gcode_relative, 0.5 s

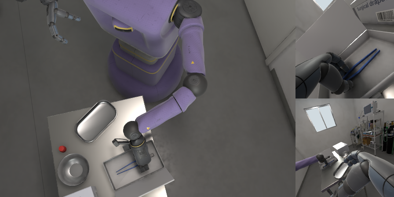R 425 -74 298, -10 82 -56, 100 6 -8, 83, tips 17 -11 104, 26 92 107, 7 92 107. L 682 388 20, 0 1 -100, -55 -83 -1, 23, tips 17 -20 106, 26 -59 106, 7 -59 106. Camera 764 458 1302, -25 -14 -96, -52 85 1

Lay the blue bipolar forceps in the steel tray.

T2 G91 G1 X-0.1 Y-0.4 Z0.1 A-0.2 B0.1 C-0.1 S13.1
T2 M100 (thumb) -0.1 0.2 -0.6
T2 M100 (index) 0.0 0.3 0.1
T2 M100 (middle) 0.0 6.3 0.1
